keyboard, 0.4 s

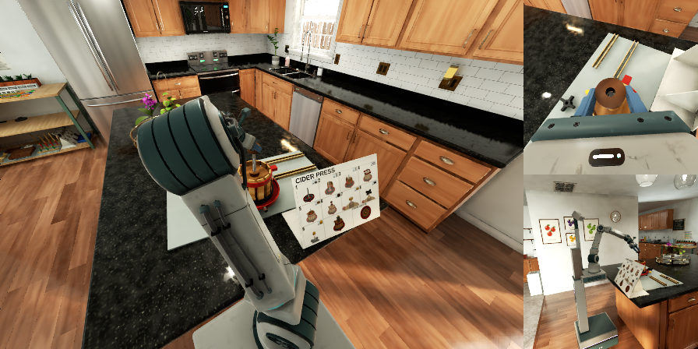R -37 412 650, 40 71 58, 82 1 -58, 53. Base. Head -31 41. Camera 718, 0 66 76, 100 0 0

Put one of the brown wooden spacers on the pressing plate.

> a1 f32 x10
